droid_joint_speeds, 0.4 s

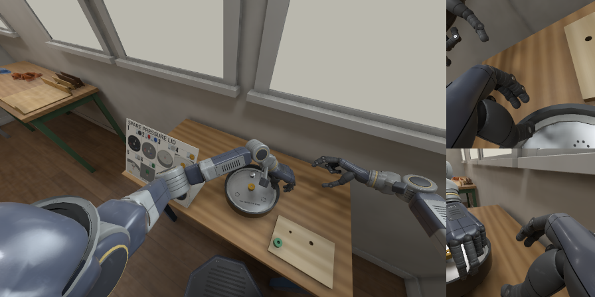R joints 73 64 -89 64 140 -69 -53, 505 -286 1051, -9 72 -69, 80 46 38, 66, tips 15 6 124, 24 87 125, 6 87 126, -10 41 66, -21 39 59. L joints 1 51 -63 69 68 -61 -37, 459 -153 971, 0 -9 -100, -5 99 -9, 26, tips 15 -26 125, 24 -67 125, 6 -67 125, -10 -41 66, -21 -39 59. Torso joints 697. Base. Camera 111 16 1557, 65 15 -74, 23 -97 0

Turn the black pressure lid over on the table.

[0.00, 0.00, 0.00, 0.00, 0.00, 0.00, 0.00, 0.32, 0.000, 0.000, 0.000, 0.000, 0.000, 0.000, 0.000, 0.000, 0.000, 0.000, 0.000, 0.000, 0.000, 0.000, 0.000, -0.04, -0.06, -0.02, -0.10, -0.01, 0.06, -0.11, 0.81, 0.002, -0.026, -0.007, -0.002, 0.008, -0.002, -0.002, 0.009, -0.002, 0.000, 0.000, 0.000, 0.000, 0.000, 0.000, 0.000, 0.000, 0.000, 0.000]
